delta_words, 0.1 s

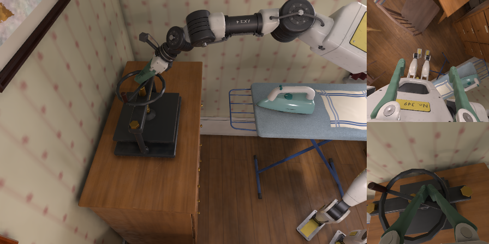R -203 630 705, -69 72 7, 11 1 99, 0. L 587 498 208, 0 100 0, -65 0 76, 124. Camera 877, -4 79 61, 100 5 0

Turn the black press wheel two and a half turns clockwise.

R right 39 down 6 near 13 tipright 4 L right 1 up 1 tipaway 0
